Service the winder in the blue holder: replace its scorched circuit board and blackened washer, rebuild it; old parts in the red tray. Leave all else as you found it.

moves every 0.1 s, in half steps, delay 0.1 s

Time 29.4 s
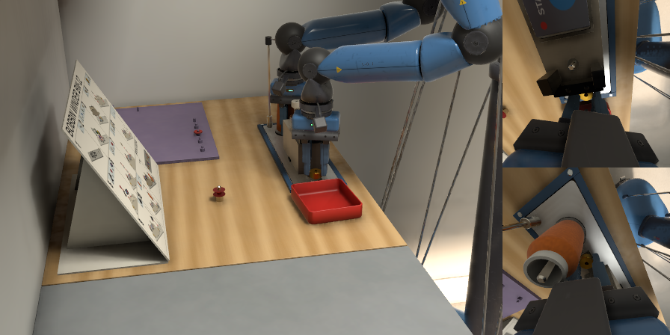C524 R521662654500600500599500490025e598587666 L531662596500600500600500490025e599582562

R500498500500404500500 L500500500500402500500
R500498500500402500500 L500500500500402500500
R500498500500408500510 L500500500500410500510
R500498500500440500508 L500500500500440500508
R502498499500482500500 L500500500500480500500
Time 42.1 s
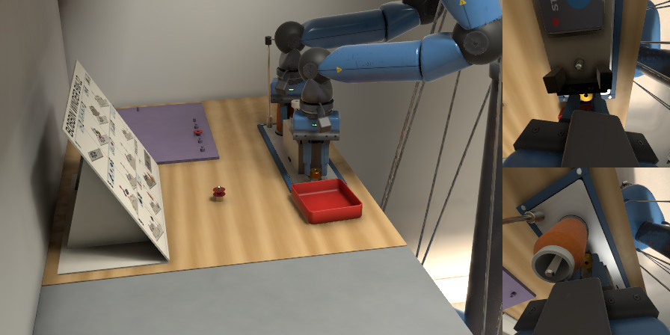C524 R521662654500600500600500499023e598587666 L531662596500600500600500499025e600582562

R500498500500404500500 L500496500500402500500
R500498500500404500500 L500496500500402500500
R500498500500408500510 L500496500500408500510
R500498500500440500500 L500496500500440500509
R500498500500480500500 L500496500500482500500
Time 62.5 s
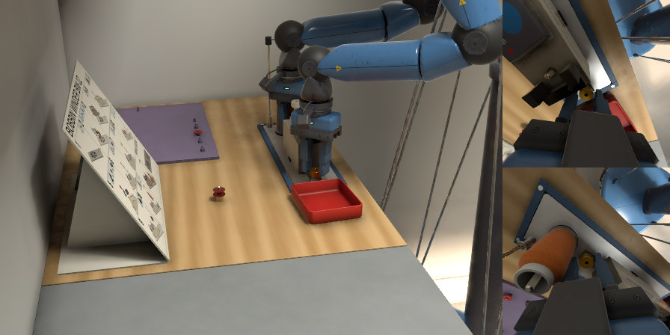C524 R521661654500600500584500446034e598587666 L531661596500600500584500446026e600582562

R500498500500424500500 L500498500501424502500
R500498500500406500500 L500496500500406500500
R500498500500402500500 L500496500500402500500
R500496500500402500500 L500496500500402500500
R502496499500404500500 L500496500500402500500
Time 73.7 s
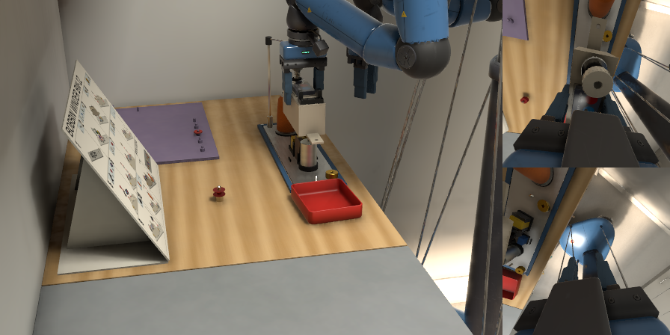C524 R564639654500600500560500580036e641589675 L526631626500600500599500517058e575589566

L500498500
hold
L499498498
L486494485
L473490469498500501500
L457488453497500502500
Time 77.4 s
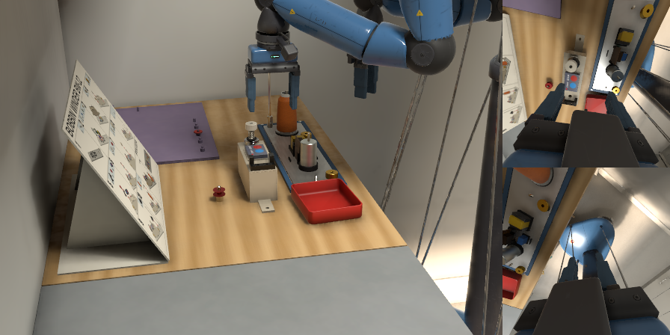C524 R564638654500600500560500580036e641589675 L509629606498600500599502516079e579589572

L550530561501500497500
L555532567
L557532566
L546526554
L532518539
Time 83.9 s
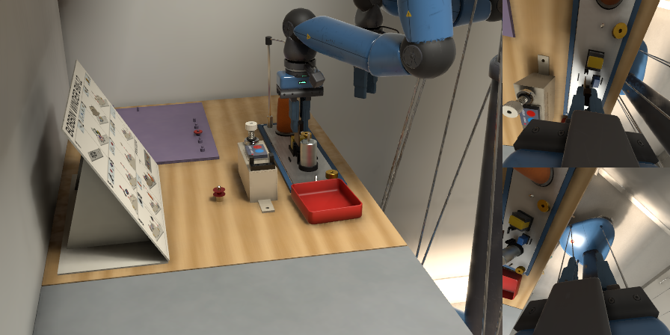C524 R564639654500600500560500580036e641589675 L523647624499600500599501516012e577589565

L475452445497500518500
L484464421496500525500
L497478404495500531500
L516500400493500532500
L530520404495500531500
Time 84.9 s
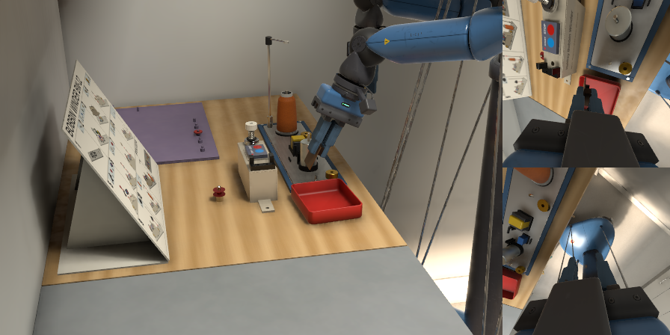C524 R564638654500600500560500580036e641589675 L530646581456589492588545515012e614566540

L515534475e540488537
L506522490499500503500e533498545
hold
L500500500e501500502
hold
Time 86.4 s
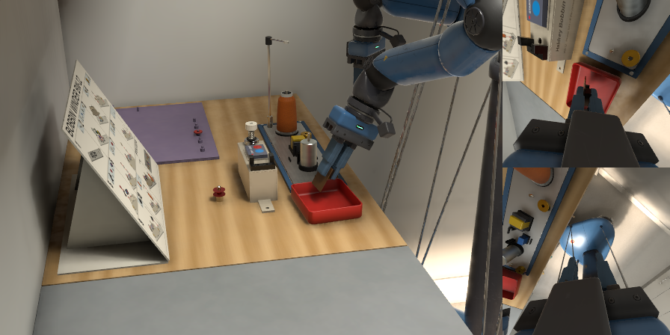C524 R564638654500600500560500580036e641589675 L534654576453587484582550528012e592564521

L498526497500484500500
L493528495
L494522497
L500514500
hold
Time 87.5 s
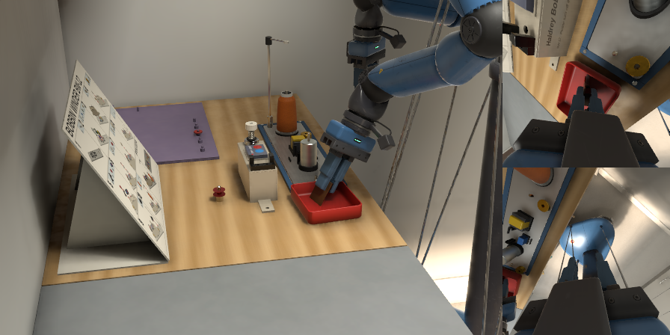C524 R564639654500600500560500580036e641589675 L533662575454587480579550536012e593569528

L501496502
L500496500
L503494501
L505492501
L509488504
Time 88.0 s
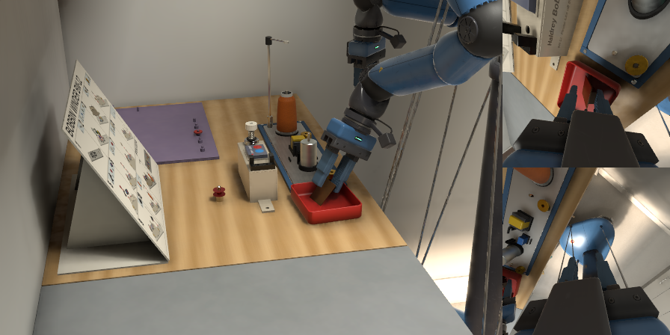C524 R564638654500600500560500580036e641589675 L533660575454587480579550536034e591569526

L512482505
L514474508
L517466509
L516460507
L515462505
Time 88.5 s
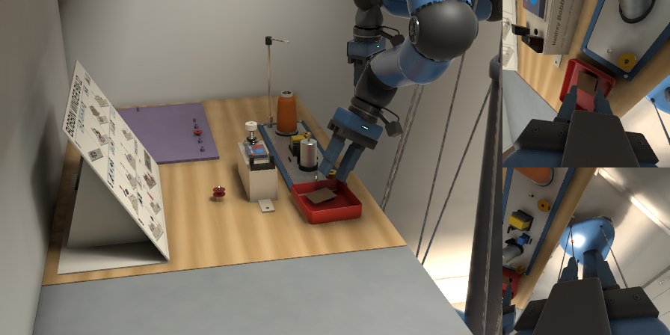C524 R564638654500600500560500580036e641589675 L537654577454587480579550536034e568567518

L511476503
hold
hold
hold
L492496502499498498503
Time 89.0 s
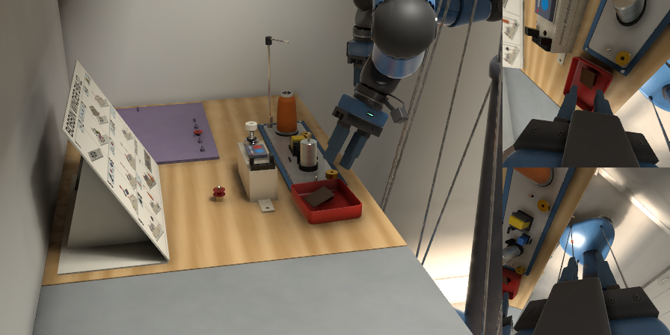C524 R564639654500600500560500580036e641589675 L539649578454587480579550536034e556566517

L483492503
L480490502501496497500
L480490502
L480488502499498498500
L473486502500496496500
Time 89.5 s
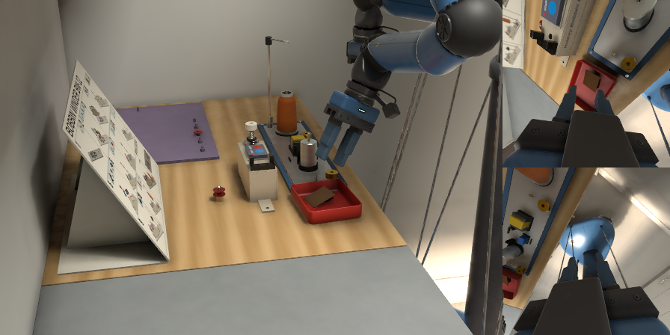C524 R564638654500600500560500580036e641589675 L535647578457588478579548538037e585567521

L464484502500494496500
L464484502500494496500
L466484501500496496500
L462480502500494496500
L442472504498490492500
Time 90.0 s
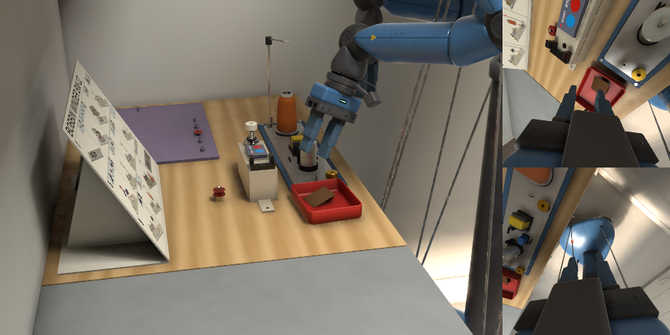C524 R564639654500600500560500580036e641589675 L526643579462589476579545541037e607571542

L419462503497488488500
L407458496498486485500
L408460489498484485500
L413468470500486484500
L422474446501488486500
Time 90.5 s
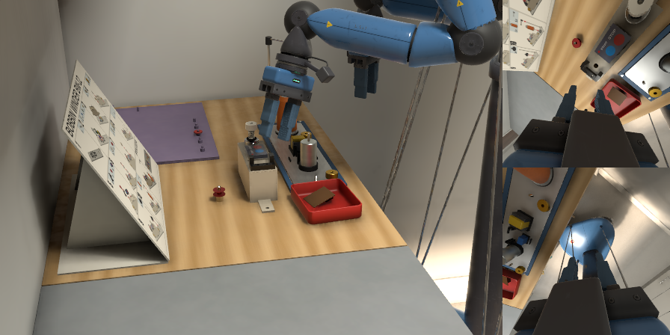C524 R564638654500600500560500580036e641589675 L505633578475593471579536550037e595585568

L440482424503488489500
L455490411506490494500
L461494405507492496500
L464496403507492496500
L465496405507492496500
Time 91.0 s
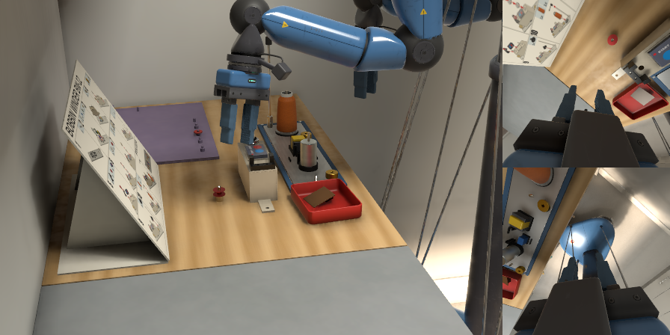C524 R564638654500600500560500580036e641589675 L489629557487596474576526559037e574590580

L462496404505492497500
L462496404505492497500
L462496404507494496500
L463496406507494496500
L463496406507492496500
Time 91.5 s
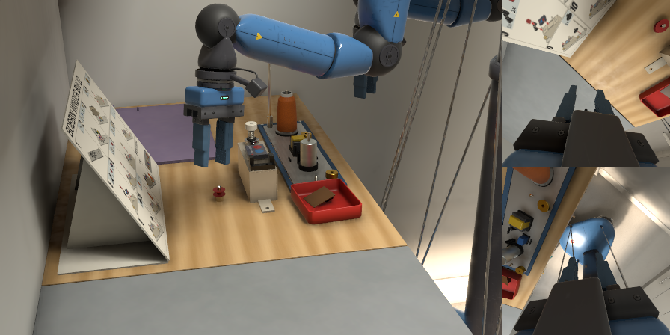C524 R564639654500600500560500580036e641589675 L479628530492598481573518566037e554590574

L462496404506492494500
L463494406504492495500
L465494409505492497500
L467496415505494497500
L474496432505494497500
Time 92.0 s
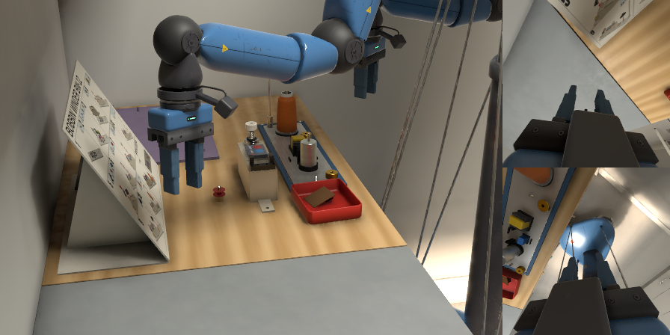C524 R564638654500600500560500580036e641589675 L469627504498599487569511572037e534583557

L482496453
L491496477500498500500
L497498495
hold
hold
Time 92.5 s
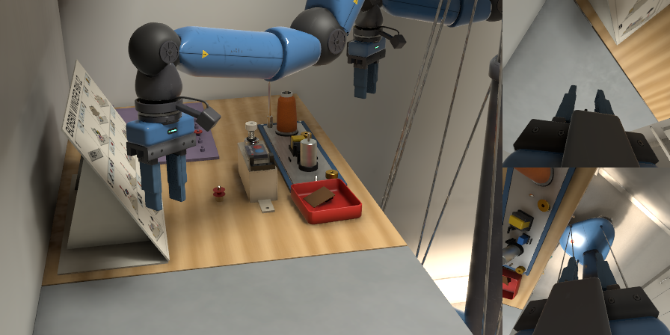C524 R564638654500600500560500580036e641589675 L464626493500600490567507574037e526577548

B500499499
B500493492
B499482478
R502500503500500500500 B498469463
R506500510 B497458452
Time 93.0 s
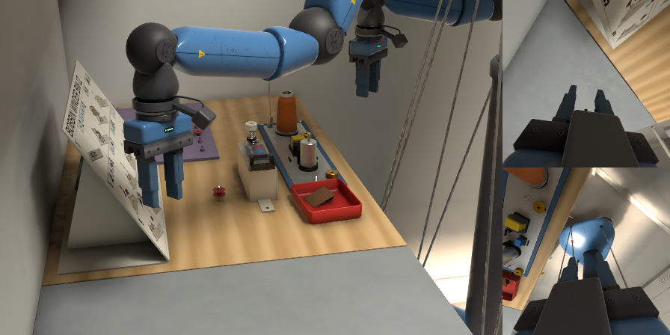C524 R567638657500600500563500578036e645589677 L462627499500600490569507572037e526577554

B497451444
B496447439
B496447438
B496452443
B496460451
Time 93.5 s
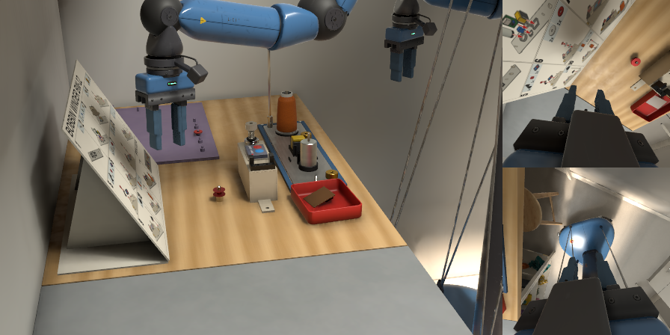C524 R596639688500600499578500563036e675589688 L459626556498599490583508556037e533577594

B497470463
B499481477
B501494489
L493506495502500499500 B506503488
B514510476
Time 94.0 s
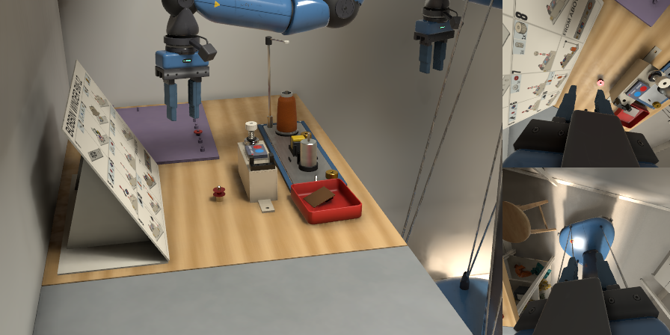C524 R614638700499600500585501553036e692589691 L463625585496599490589508545037e540577615

B523514461
B530517449
L497500511 B534519440
B536520436
B535519437
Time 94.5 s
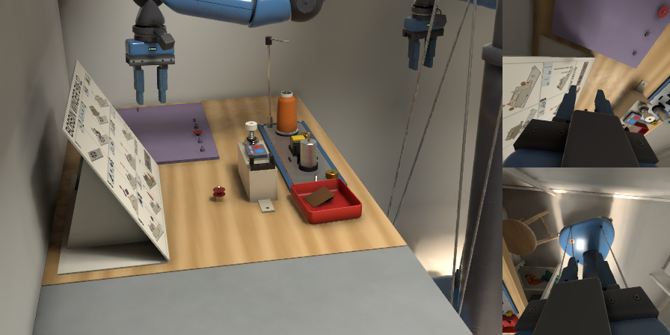C524 R608638709500600500592500539036e685589689 L440626620495600492595507531037e522577637

B532518443
B526516452
B520512463
B511507478
hold
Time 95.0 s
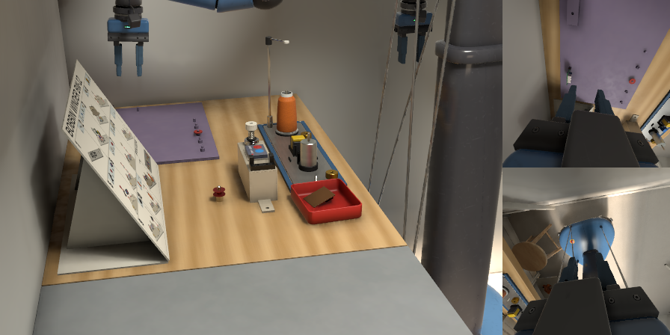C524 R605639724500600500598500520036e676589687 L423627669494599492599507511037e507577669

hold
hold
hold
hold
hold
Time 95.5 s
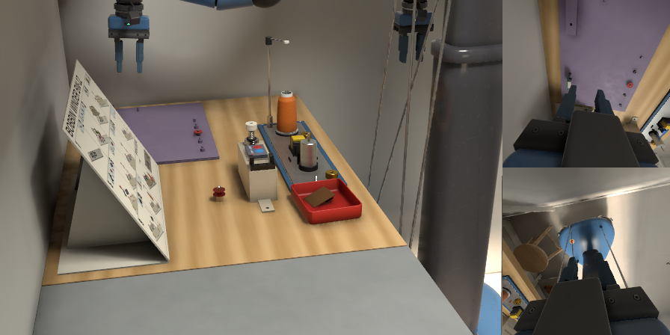C524 R606638723500600500598500518036e676589687 L423626672493600493599508510037e506577671

hold
hold
hold
hold
R500508500e500508500 L502508499e500508500
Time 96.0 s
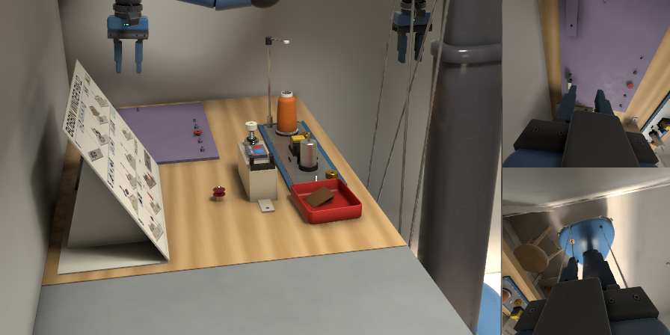C524 R605638724500600500598500518036e676589687 L422626672493599493599507510037e506577671

R500524500e500524500 L500524500e500524500
R498536501e500538500 L498538501e500538500
R498540501e500542500 L498540501e500542500
R500536500e500538500 L500534500e500538500
R502522499e500524500 L500520500e500524500
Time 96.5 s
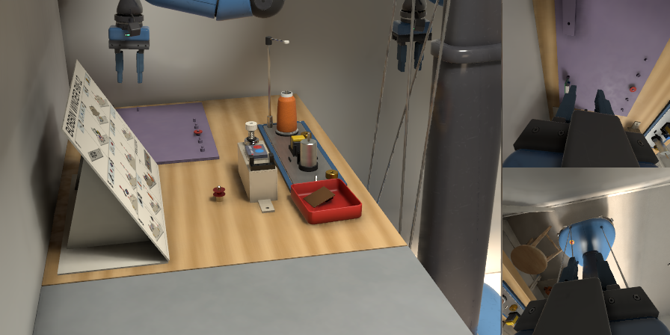C524 R605646724500600500598500518036e676596687 L423633672493600493599507510037e506584671

hold
hold
hold
hold
hold
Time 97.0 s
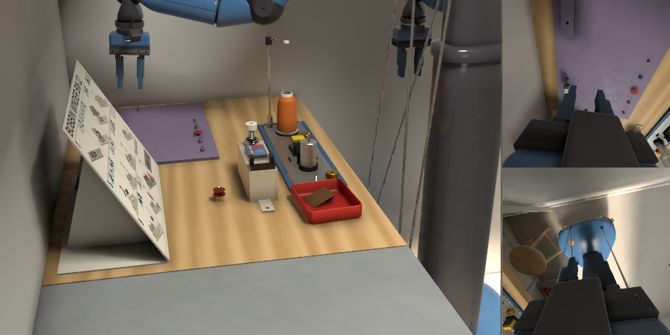C524 R605648724500600500598500518036e676599687 L422636672493599493599508510037e506587671

L487508489502500499500
L471518478
L459526461504500500500
L457532451507498500500
L461534449508496502500
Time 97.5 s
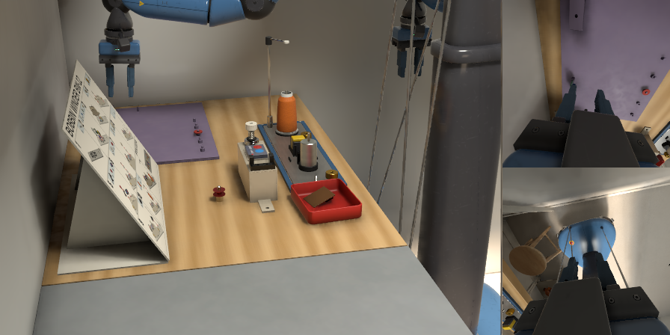C524 R605649724500600500598500518036e676599687 L416641666494600495599506511037e500583669

L467534455506496503500
L477532469
L488530484
L497518495
hold
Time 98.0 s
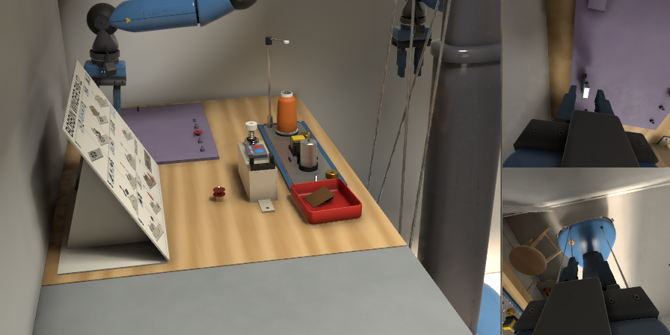C524 R605648724500600500598500518036e676599687 L409650657493600499599507513037e492576664

L500500500
hold
hold
L500512493502498499500
L501526486502496499500
L501530486
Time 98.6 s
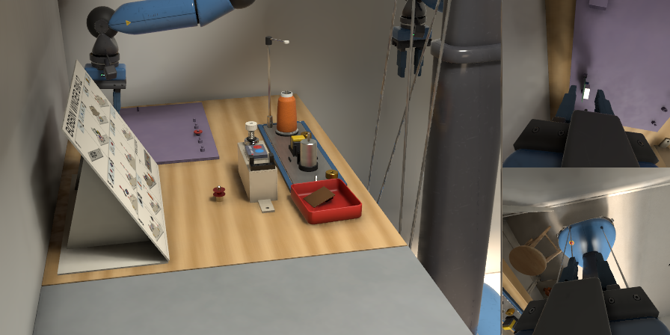C524 R605649724500600500598500518036e676599687 L409652656493600499599507514037e491575663

L499528491
L500526496
L501522497
hold
L500504500
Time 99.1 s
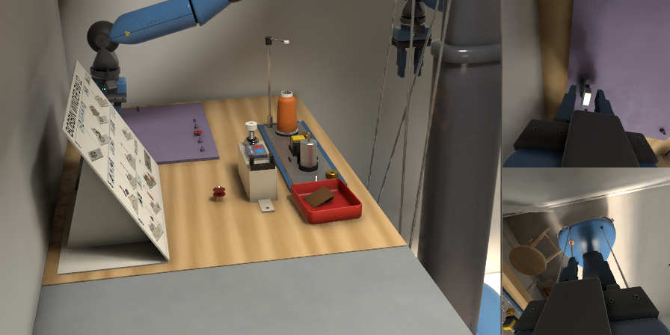C524 R605649724500600500598500518036e676599687 L409659654493600499599507515037e487571662

hold
L500498500500500500496
L500498500
L500500500500500500496
hold
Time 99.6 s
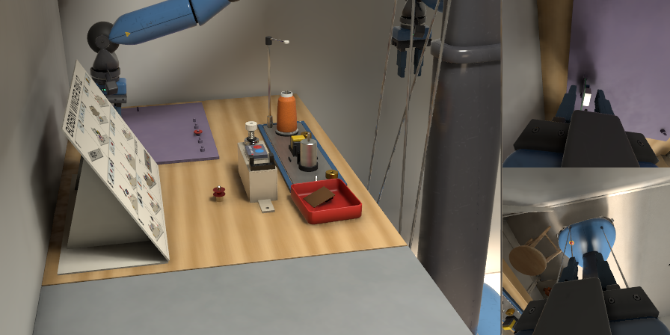C524 R605649724500600500598500518036e676599687 L409659654493600499599507515037e487571662

hold
L502498499500500500496
hold
L500500500500500500496
hold
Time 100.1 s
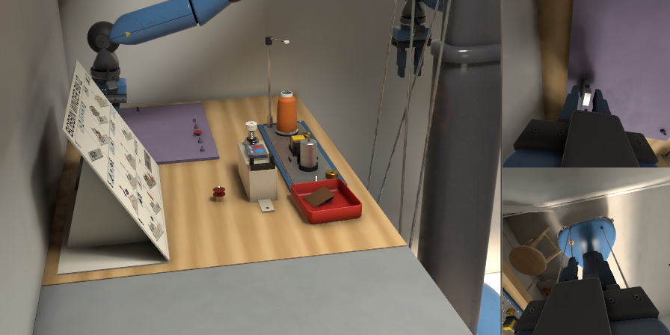C524 R605649724500600500598500518036e676599687 L409659654493600499599507515025e487571662

L500500500500500500496
hold
L500500500500500500496
hold
L500498500500500500496
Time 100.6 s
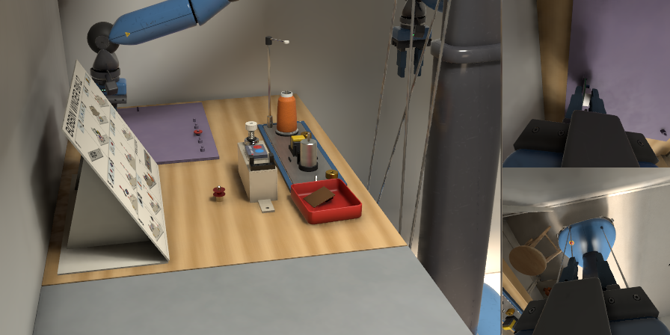C524 R605649724500600500598500518036e676599687 L409659654493600499599507515017e487571662

hold
L500498500500500500496
hold
L500500500500500500497
L500500500500500500497
L500498500500500500497
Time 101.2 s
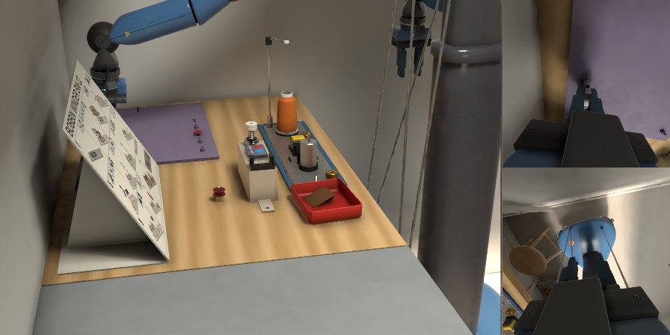C524 R605649724500600500598500518036e676599687 L409659654494600499599506515012e487570662

L500498500500500500497
L500500500499500503505
hold
L500500500500500500500
hold
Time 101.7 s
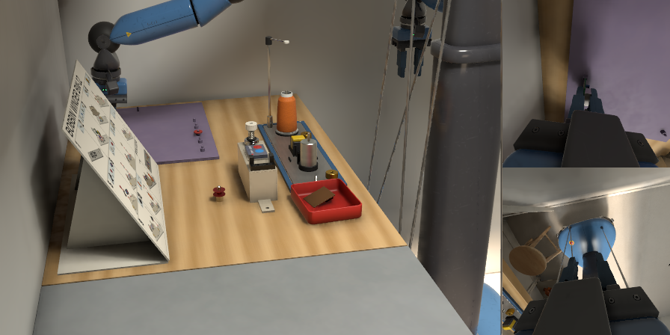C524 R605649724500600500598500518036e676599687 L409659654493600499599507515012e488572662

hold
R500498500 L500498500
R500488500e500490500 L500488500e503492501
R500472500e500474500 L500472500e500474500
R500462500e500462500 L500460500e500462500
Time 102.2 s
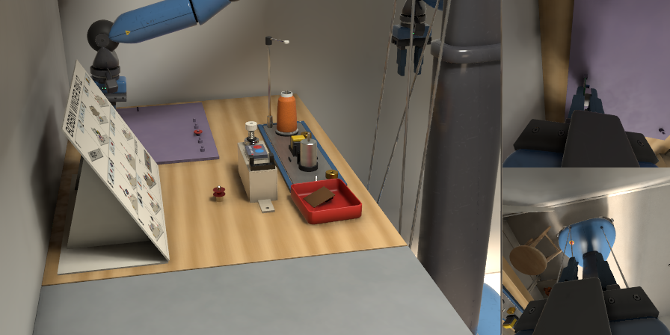C524 R605646724500600500598500518036e676598687 L409657654493600499599507515012e488571662

R500460500e500458500 L502458499e502460499
R502466499e500464500 L502468499e500462500
R502482499e502478499 L500482500e497476499
R500496500
hold
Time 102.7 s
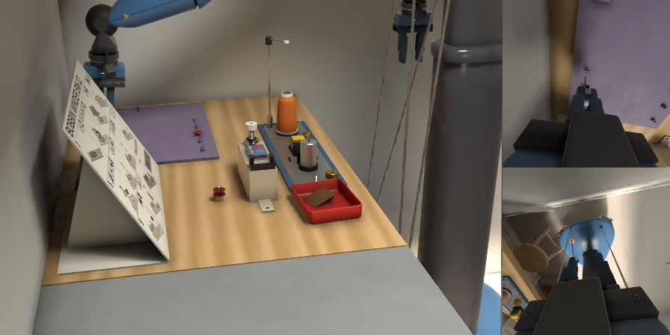C524 R605639724500600500598500518036e676589687 L409649654493600499599507515012e487561662

hold
hold
L519490512500502500500
L539482523500506500500
L558476536499508498500
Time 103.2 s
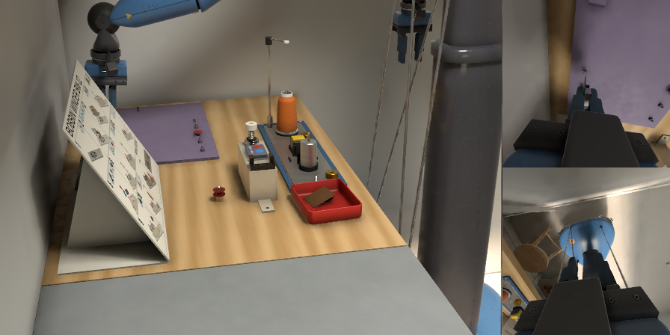C524 R605639724500600500598500518036e676589687 L412648656493600499599507514012e490564663

L568468546499510498500
L577464552501510497500
L580464553501512497500
L581464552501512497500
L580466553501512497500
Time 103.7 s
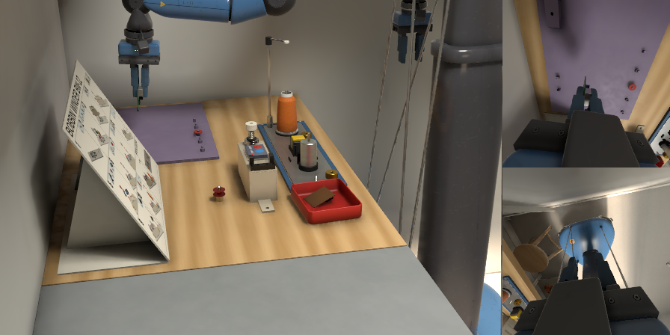C524 R605639724500600500598500518036e676589687 L431639669494600499600506504012e513581668

L577466552501512497500
L575468549500510496500
L560474539500508496500
L542482529499508498500
L523490516
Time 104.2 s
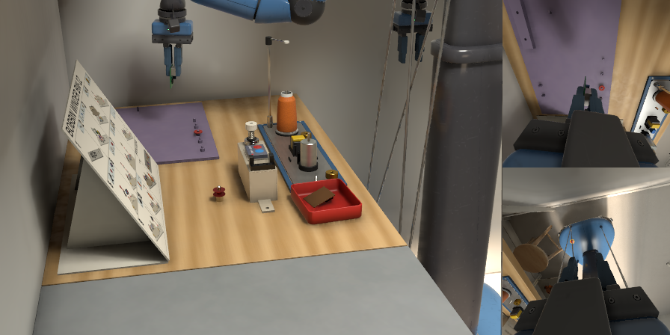C524 R605639724500600500598500518036e676589687 L450631681496600500600504495012e529587671

hold
hold
hold
L500500500
hold
B499499503
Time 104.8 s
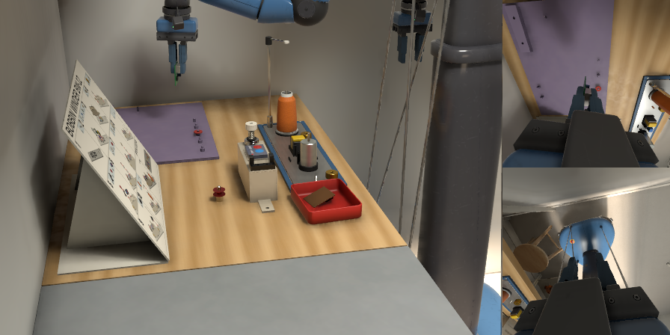C524 R605639724500600500598500518036e676589687 L452630683496600499600504494012e531588672

B493497514
B484493530
B476489545
L504496491503500501500 B470486556
B466484563
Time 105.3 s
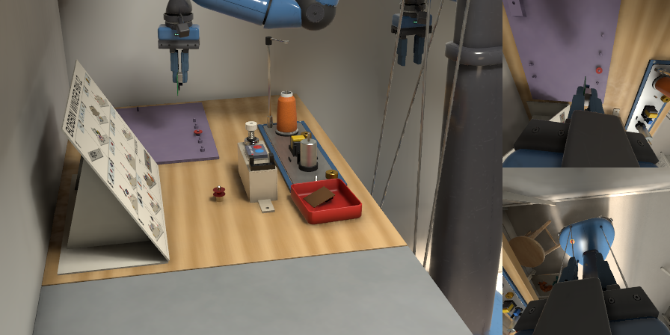C524 R604639717500600499596500529036e678589687 L455630660496600499600504504012e535588660

B464483567
B466483565
B470485559
B476488548
B483492534
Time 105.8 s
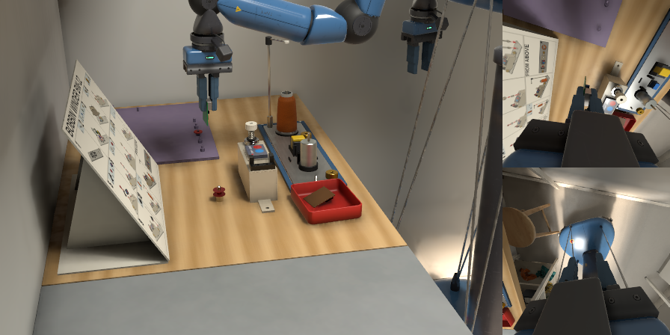C524 R606638698500600500586500550036e684589688 L476630607496600499596504528012e553588627

B491496518
B497502510
B499510515
B499520528
B498530540
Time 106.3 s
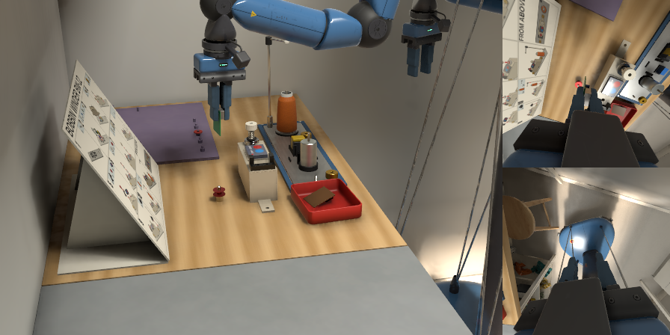C524 R603639693500600499582501557036e683589688 L480629593496600498594505535012e558588616

B497537551
B495542558
B495544561
B495543561
B496538556
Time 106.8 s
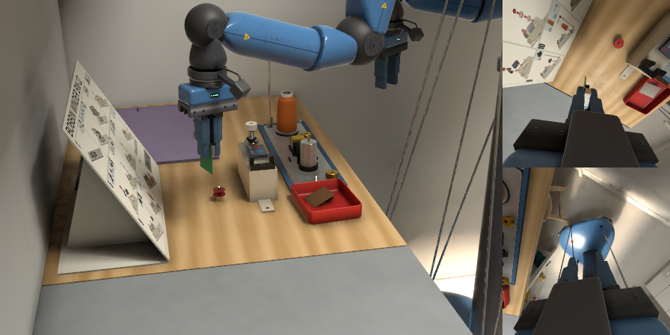C524 R577639668500600500569500573036e659589682 L478630544497600498584504554012e550588587

B497533548
B498526537
B499516524
B500507511
hold
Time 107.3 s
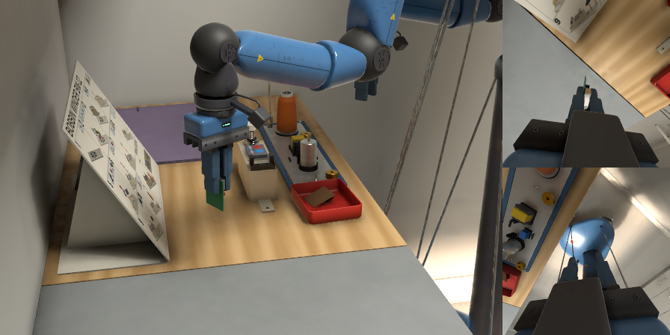C524 R564638650500600500557499582036e641589674 L483631512497600498576504565012e548588562

hold
hold
hold
hold
hold
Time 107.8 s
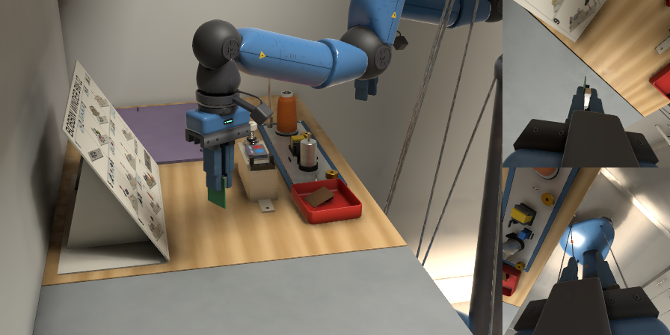C524 R564639651500600500557500582036e640589674 L484630514497600497576504565012e548588562

hold
hold
hold
L508498525500504500500
L516498551500506500500
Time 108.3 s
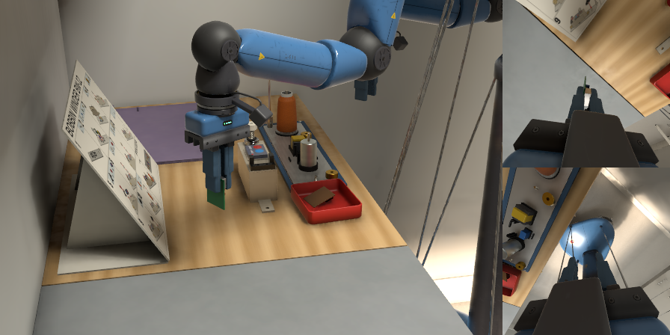C524 R564639651500600500557500582036e640589674 L484630514497600497576504565012e548588561

L523500575500508500500
L527498591502512499500
L531498600502514499500
L533498604502512499500
L533498604502512499500
